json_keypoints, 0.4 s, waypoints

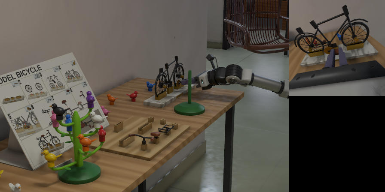R 806 -162 70, 96 -1 -26, 0 -100 0, 13. Camera -1 1675 637, 46 -84 -30, -88 -48 -2
{"arm": {"points": [690.6, -161.4, 101.6, 806.5, -145.7, 70.0, 806.3, -178.6, 70.1]}}

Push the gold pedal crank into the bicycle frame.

{"arm": {"points": [695.1, -160.7, 103.3, 810.5, -151.3, 70.2, 810.4, -171.7, 70.4]}}
